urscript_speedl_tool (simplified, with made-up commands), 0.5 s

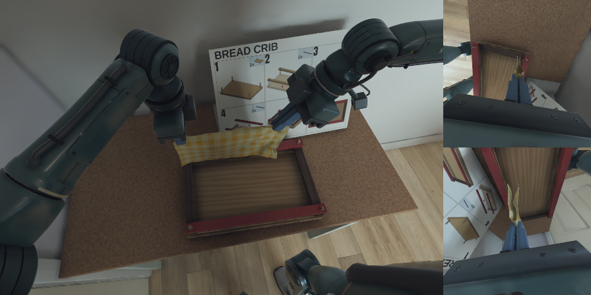R 112 412 282, -50 87 -6, 13 0 -99, 2. L -103 415 253, 0 100 0, -13 0 99, 2. Base. Camera 639, -3 88 48, 100 3 0

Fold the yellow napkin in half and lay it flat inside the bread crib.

right: speedl(in_tool([0.064, -0.014, -0.036, 0.00, 0.00, 0.00]), a=5)
right: rq_move(255)
left: speedl(in_tool([-0.072, 0.015, 0.000, 0.00, 0.00, 0.00]), a=5)
left: rq_move(255)
set_base([0.000, 0.000, 0.000])
